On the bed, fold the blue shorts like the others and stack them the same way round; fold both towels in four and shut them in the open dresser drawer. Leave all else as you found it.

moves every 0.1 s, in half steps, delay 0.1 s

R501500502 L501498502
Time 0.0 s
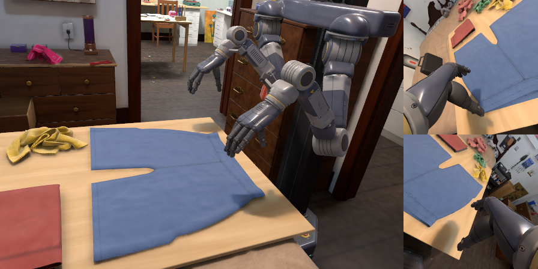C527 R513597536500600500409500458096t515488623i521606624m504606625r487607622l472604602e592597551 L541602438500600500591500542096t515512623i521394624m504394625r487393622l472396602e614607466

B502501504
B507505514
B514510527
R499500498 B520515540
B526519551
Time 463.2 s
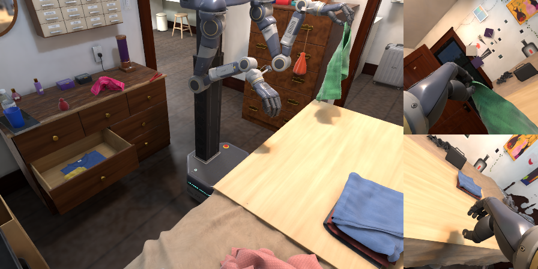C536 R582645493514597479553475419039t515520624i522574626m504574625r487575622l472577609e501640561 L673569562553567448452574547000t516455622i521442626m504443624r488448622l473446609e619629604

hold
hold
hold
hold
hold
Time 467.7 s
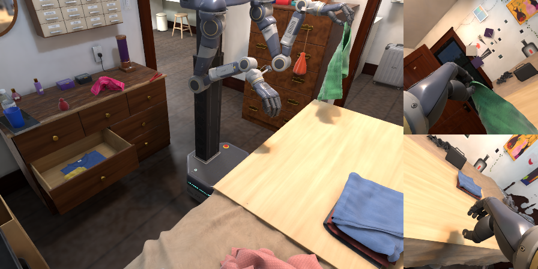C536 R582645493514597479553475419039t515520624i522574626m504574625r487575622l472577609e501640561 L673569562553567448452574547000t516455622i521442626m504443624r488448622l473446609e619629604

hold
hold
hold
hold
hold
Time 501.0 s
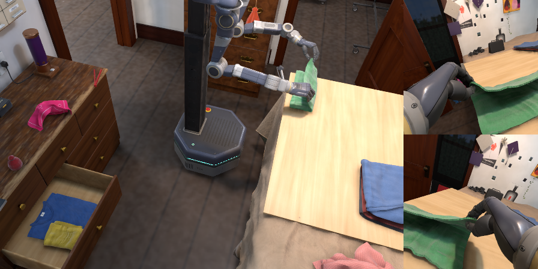C548 R646791589555580524583450477001t516542623i521556626m504559625r487550622l473552610e525769611 L667791666529575440417550523000t515455622i521442626m504444624r488448622l473447609e555769710

R487510503497498495500 L489510506499502494500
R482514506497498493500 L484512507499502494500
R482516506498498491500 L482516506500504492500
R482518506496496491500 L480520506500504490500
R481520504496498491500 L482522506500504490500
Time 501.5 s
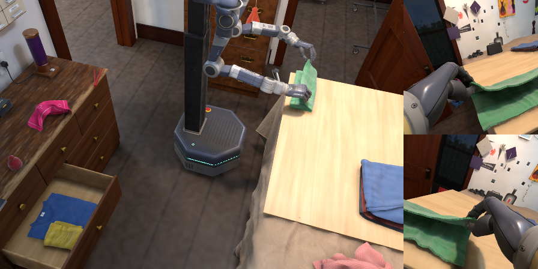C548 R642795591559577523580444480001t516542623i521556626m504559625r487550622l473552610e520768612 L663795667532573439421556525000t515455622i521442626m504444624r488448622l473447609e551768709

R481524504496498491500 L484524507500504490500
R483526504496498491500 L484524507500504490500
R485526503495498493500 L485526505500504490500
R487526505495498493500 L485526503500502490500
R487524505495498493500 L487526503500502490500
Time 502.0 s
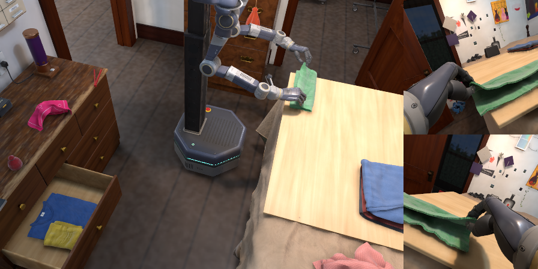C548 R638802591565573520576437484001t516542623i521556626m504559625r487550622l473552610e516767613 L660802669537569438428564528000t515455622i521442626m504444624r488448622l473447609e549768709

R489524504495498493500 L489524502500502492500
R491522502495498493500 L491520502500502492500
R493518503497498493500 L491518502501502494500m500503499
R494514501497498495500 L493516503501502496500
R496508499 L496510501501502496500
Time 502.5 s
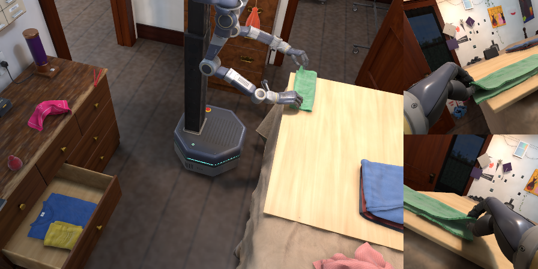C548 R636808592569570519573432488000t516542623i521556626m504559625r487550622l473552610e516767613 L658808669541567438433568529000t515455622i521442626m504444624r488448622l473447609e549768709

R498502502 Li499512495
R498500502
Lm501503499
hold
Rt501511496i499490497m500494498r500501500l500501500 Lt502490496i499511496l500499500
Rt500504499i499495498m500496499r500504500l500504500 Lt501498499i500506498m500501500r500497500l500497500
R498496502t499495501i500502499m500500499r500508500l498509500 L498496502t500508502i500500499m500497501r500493500l500495500
Rt499493501i500504499m500502499r500508500l500507500 Lt500511502i500498499m500496501r500492500l500495499
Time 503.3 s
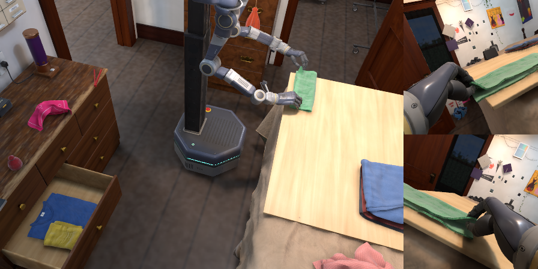C548 R636809592569570519573432488001t516541623i521556626m504558626r487553622l472555610e516767613 L658809669541567438434569530000t515456622i521442626m504444625r488446622l473445609e549768709

R496496499t499491502i500505500m500504500r500508500l500506500 L496496501t500512502i500496500m500495501r500493500l500494500
R494496499t500494501m500503500l501504500 L495496503m500497500l500494500
R494496499t500496500i500503500m500503500r500504500l500505500 L495496503498498502500i500497500m500497500r500497500l500494500
R494496499 L495498503
R492498498t500498500i500503500m500502500r500502500l500503500 L495498505500500502500t500502500i500498500m500498500r500497500l500497500
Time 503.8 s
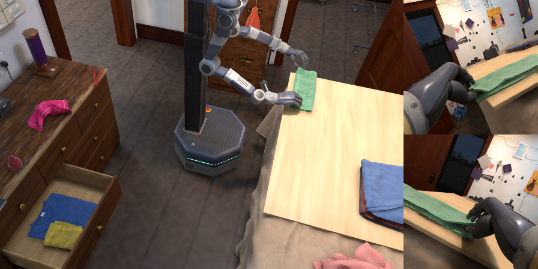C548 R635808592569570519573432488015t515532624i521562625m504562625r487562622l472564610e515767614 L657808670541566438433569529015t515469625i521438625m504438625r488438622l473436609e549768709

R490498498502500502500t500498500 L494498509i500498500r500498500
R488498497t500497500i500503500m500503500r500503500l500502500 L490498510502500502500t500503500i500497500m500497500r500497500l500498500
R484498497502500502500m500502500r500502500 L488498510t500502500m500498500
R482496496501500504500t500498500i500502500m500503500r500503500l500503500 L489496512501500504500t500502500i500498500m500497500r500498500l500498500
R482496496501500504500 L487496514501500504500
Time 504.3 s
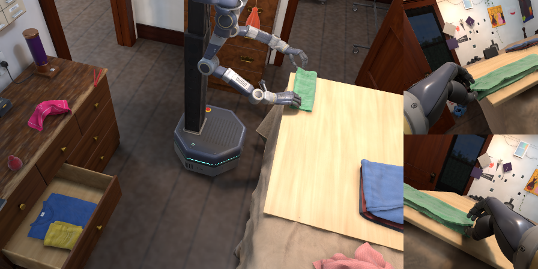C548 R632808591567571520574434487022t515528624i521565625m504565625r487566622l472567610e513767614 L655808672540568438432567529021t515472625i521435625m504435625r488434622l473433609e547768708

R482496496501500504500t500498500i500502500 L485496513501500504500t500502500i500498500r500498500l500498500
R480494496503500505500i500501500 L485494513501500506500m500499500r500499500
R478492497503502507500i500501500m500501500r500501500l500501500 L485492513501498506500t500502500i500498500m500499500r500499500l500498500
R480490498503502507500 L483490513501498506500r500499500
R482488498503502507500t500499500i500501500m500501500r500501500l500501500 L485488511501498506500m500499500
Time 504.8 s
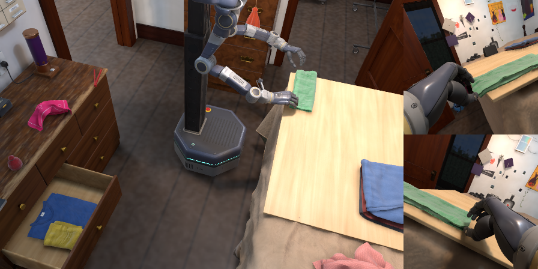C548 R627806590564574520577438486026t515526624i521567625m504567625r487568622l472570610e509765615 L651807675536570439428563530026t515474624i521432625m504433625r488432622l473430609e543767707

R486486497500502508500e481494492 L490486510503496507500
R488482497500504508500i500501500m500501500r500501500l500501500e480494490 L492482509507494508500t500501500m500499500r500499500
R488478499500506508500 L492476507507492508500
R490472498498506508500t501499500 L491472506507492508500
R492468498498506508500 L492466507507492508500
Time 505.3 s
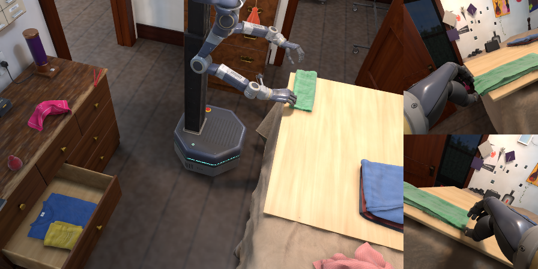C548 R624802589558579519581444482028t514526624i521569625m504569625r487569622l472571610e504764613 L649802678534575443423557528028t515475624i521432625m504431625r488431622l473429609e538766707

R492464498498506508500 L495464505507492506500i500499500l499499500
R494462501498504510500 L495462503507492506500
R494460499498506510500 L495462503507492508500l500499500
R497458497500506508500 L497460503505492505500
R498468500501504506500 L498468502503494505500
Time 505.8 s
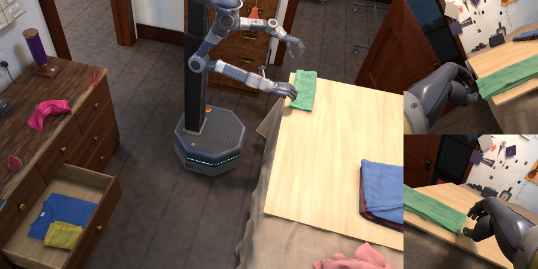C548 R622792588552584514585451478029t515525624i521569625m504569625r487569622l472571610e502763614 L647792680533581452416549525029t515475624i521431625m504431625r488431622l473428609e533764707

L498484502502498502500
R498498500
hold
hold
R498492500498500500500 L502496500500506498500t500501500i500499500m500499500r500499500l500499500
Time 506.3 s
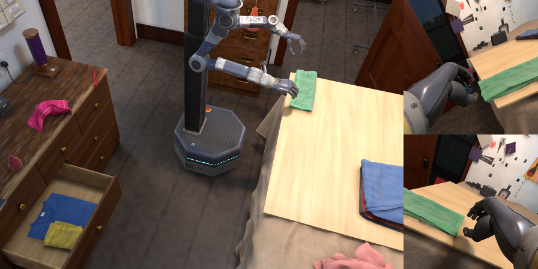C548 R622789588550585514585453477029t515525624i521569625m504569625r487569622l472571610e502763615 L647789680533582453415547524029t515475624i521431625m504431625r488431622l473428609e533764707

R497482497 L506492499499512496500t500502500i500498500m500498500r500498500l500498500
R498476498498502502500 L509490498497516495500t500502500m500498500
R499474496498502502500 L509488498497518493500t500503500i500498500m500497500r500497500l500498500
R497470495496500501500 L511486498498522491500
R497466493496500501500 L513486499498524491500t500503500i500497500m500497500r500497500l500497500
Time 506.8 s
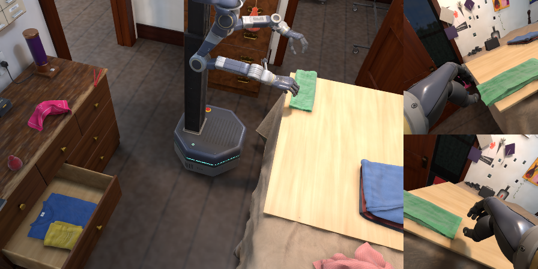C548 R621782587550586511586453478029t515525624i521569625m504569625r487569622l472571610e503763615 L650786679529580447423552536035t515478624i521428625m504428625r488427622l473426609e541766708

R497462493495502503500 L515482499496526491500
R497460493495502503500 L515482499496528491500t501504500i500497500m500497500r500497500l500497500
R497458495496500501500 L516480499496530491500i500498500
R497454493494500501500 L518480500496530489500t500504500i500497500m500497500r500497500l500497500
R498452491493502503500 L519478498496532489500l500497500
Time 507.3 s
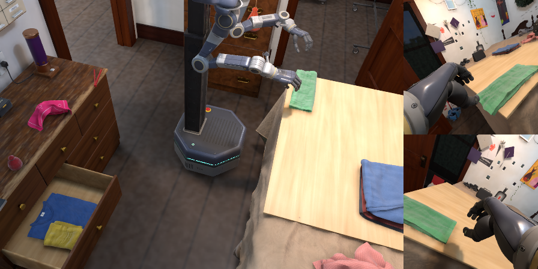C548 R621771585548587507586454479029t515525624i521569625m504569625r487569622l472571610e507765615 L654781678521575438440560553043t515483624i521424625m504424626r487423622l473422609e557769708

R496452491495502503500 L517478497496532489500t500503500i500496500m500497500r500497500l500496500
R496452491495502503500 L519478498496534489500m500497500r500497500
R496452491493502503500 L519476496496534489500t500503500i500497500m500497500r500497500l500497500
R497452493493500503500 L519478496496534489500t500503500i500497500m500497500r500497500
R497452493493500503500 L519478496494534489500t500504500i500497500m500497500r500497500l500497500
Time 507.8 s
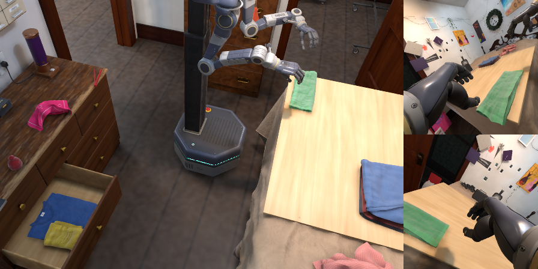C548 R620758582546589501587455480029t515525624i521569625m504569625r487569622l472571610e517767614 L659775677507571430467568566052t515487624i521419625m504419626r487419622l473417609e578767711

R496452491495502503500 L519478496494532489500i500497500m500497500r500497500l500497500
R495454493495502503500 L517480496496530489500t500503500i500497500m500497500r500497500l500497500
R497456493496500501500 L517480497496530489500t500503500m500497500r500497500
R497460493496500501500 L517480497496528489500t500503500i500497500m500497500r500497500l500497500
R495462493495500503500 L515480497498526489500l500498500
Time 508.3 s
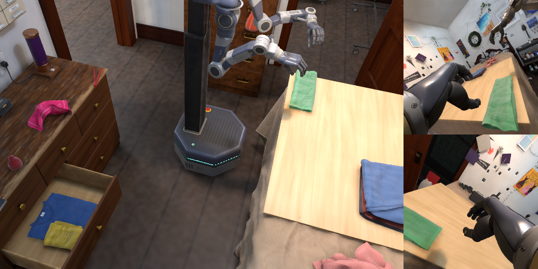C548 R620747580544590497588456482029t515525624i521569625m504569625r487569622l472571610e528769611 L664770676494568427492573568060t515491624i521416625m504415626r487415622l473413609e594761714

R495464493495502503500 L511482496498524491500t500503500i500497500m500498500r500498500
R497468493496502501500 L511484496497522493500t500502500l500499500
R499472496496500501500 L509486496497520493500t500502500m500498500r500498500
R497476495 L509488498499516494500
R497482497 L507492497499512496500
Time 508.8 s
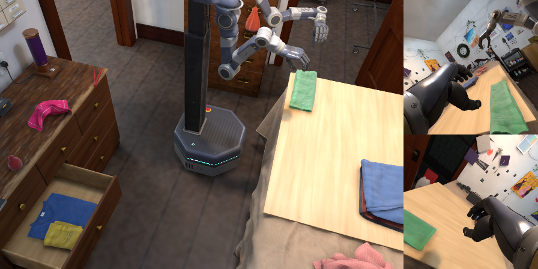C548 R620738578542590492589457483029t515525624i521569625m504569625r487569622l472571610e541769608 L667766675484567427512574566066t515494624i521412625m504412625r487412622l473410609e608752716

R496488499498500500500 L502494498
L498496500500502498500
R498498500500500500500
hold
L498500500
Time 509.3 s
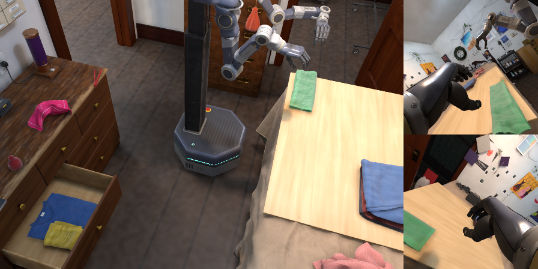C548 R620737578542590492589457483029t515525624i521569625m504569625r487569622l472571610e544768607 L668765675482567428517574565067t515494624i521412625m504412625r487411622l473410609e611749716

R498506500e502506502 L498506500e501504504
R498518500e502518502 L498516500e501516504
R498530500e502530500 L498528500e502530502
R498540500e498540500 L498540500e502536500
R498550500e487544503 L498548500e502540500
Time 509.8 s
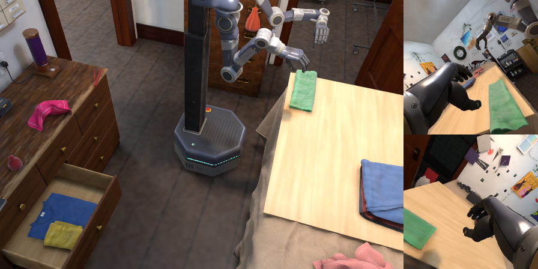C548 R620743578542591492589457483029t515525624i521569625m504569625r487569622l472571610e544774607 L668772675482567428517574565067t515494624i521412625m504412625r487411622l473410609e611755717

R496550499e487544503 L498550500e502540500
R496544501e496542501 L496544499e502540500
R498538502e502540500 L498538502e502538500
R498538500e502540500 L498538502e502538500
R498540500e502540500 L498538500e502538500
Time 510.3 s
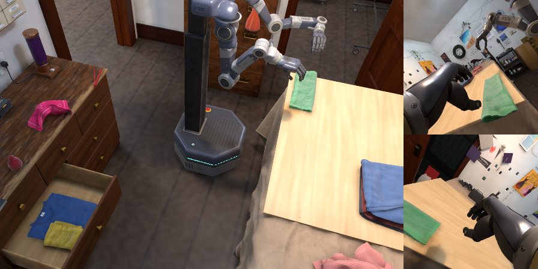C548 R620756578542590492589457483029t515525624i521569625m504569625r487569622l472571610e542786608 L668784675482567428517574565067t515494624i521412625m504412625r487411622l473410609e611766717

R498540500e502540498 L496540499e502540500
R498540500e502540498 L498538500e502538500
R498538500e504540499 L498536500e502538500
R498538500e502540498 L498538500e502538500
R498538500e502540498 L498538500e502538500
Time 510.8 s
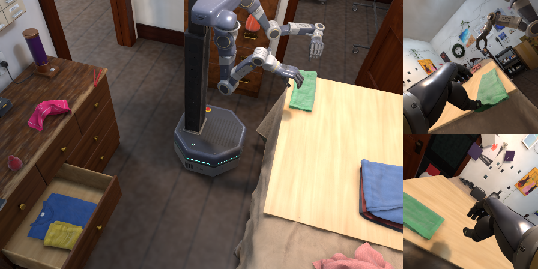C548 R620767578542590492589457483029t515525624i521569625m504569625r487569622l472571610e542797608 L668796675482567428517574565067t515494624i521412625m504412625r487411622l473410609e611778717

R498538500e504540499 L498536500e502538498
R498536500e506540499 L498536500e502540498
R496532499e513538497 L496532499e500540500
R496522499e519532496 L498520500e500534500
L498508500
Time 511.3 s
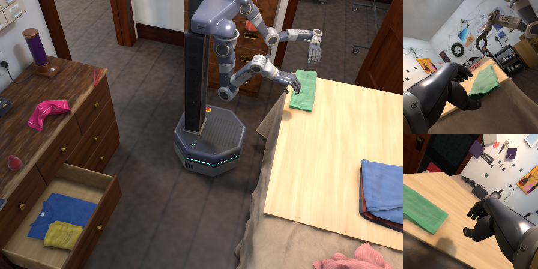C548 R619776578542591492589457483029t515525624i521569625m504569625r487569622l472571610e543806608 L668805675482567428517574565067t515494624i521412625m504412625r487411622l473410609e611787717

L498500500
hold
hold
hold
L495512495496500501500m500501500r500501500
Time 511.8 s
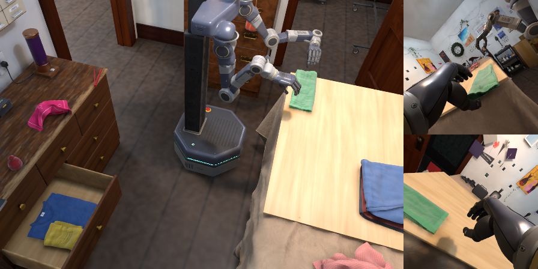C548 R619777578542590492589457483029t515525624i521569625m504569625r487569622l472571610e545808607 L668805675482567428517574565067t515494624i521412625m504412625r487411622l473410609e611789717

L492522490491500502500t500499500i500501500l500501500
L490524488489500504500t500495500i500503500
L490520488489498502500t500498500i500502500m500502500r500502500l500501500
L491518486491498502500t500495500i500503500
L490516481491500502500t500501500i500501500m501500500r500502500l500502500
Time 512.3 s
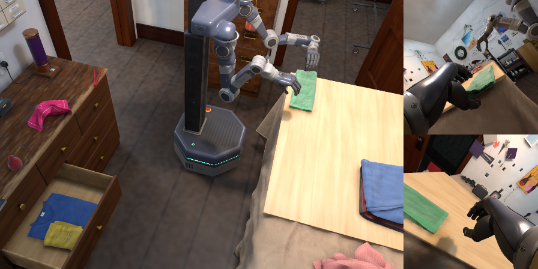C548 R619777578542591492589457483029t515525624i521569625m504569625r487569622l472571610e545808607 L666811672481560422514580558061t515491625i521415625m504414626r487413622l473411609e610790716

L490516479489500502500t501500500m500501500
L492514478489500502500t500501500r500502500l500502500
L492508478493500503500t500495500i500503500m500502500
L492502478496500501500t500497500m500503500r500503500l500502500
L492500480t500497500m500502500
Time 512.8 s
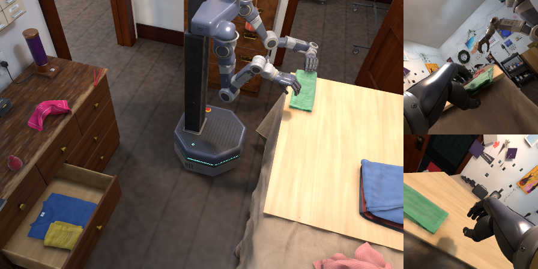C548 R619777578542591492589457483029t515525624i521569625m504569625r487569622l472571610e544808607 L665814665479553418512585552056t515488625i521418625m504416626r487416622l473414609e610791713

L494496482t500491499i500505500m500504499r500503500l500503500
L494496489t500498500i500501500m500501500
L497494495t500493500i500505500m500503500r500503500l500503500
L498490500t500500501i500501500m500500501r500505500l499504500
L498486502t500494500i500504500m500502500r500506500l499505500
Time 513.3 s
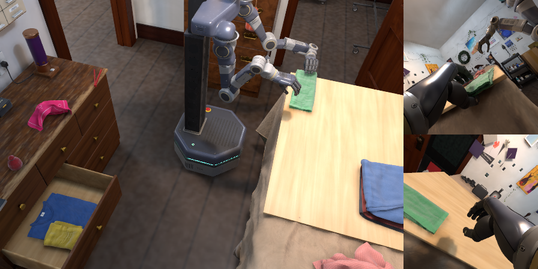C548 R619777578542591492589457483029t515525624i521569625m504569625r487569622l472571610e544808607 L664812663480553418513585552045t515482625i521422625m504419625r487421622l473419609e608792712

L497484503t500502500i500501500m500504500r500502500l500502500
L499482504t500497499i500502500m500502499r500504500l500504500
L498484502t500491498i500505499m500503499r500504500l500504500
L498486500t500498500i500504500m500505500r500503500l500503500
L498490498
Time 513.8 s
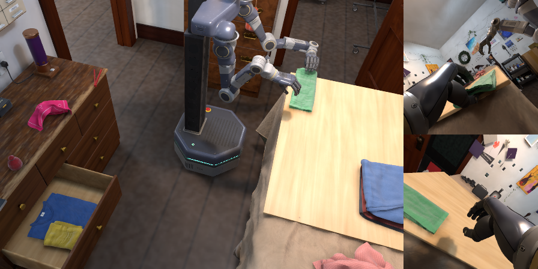C548 R619777578542591492589457483029t515525624i521569625m504569625r487569622l472571610e544808607 L664809663480553418512585552035t515475624i521427625m504424625r488427622l472425609e607793711

L497490497t500501501i500502501m500504501r500502500l500502500
L497492497t500499500i500501500m500499500r500504500l500505500
L497494497t500494499i500503499m500501499r500505500l500505500
L498498498t500497500i500504500m500504500r500503500l500502500
Lt500498500i500502500m500501500r500503500l500502500
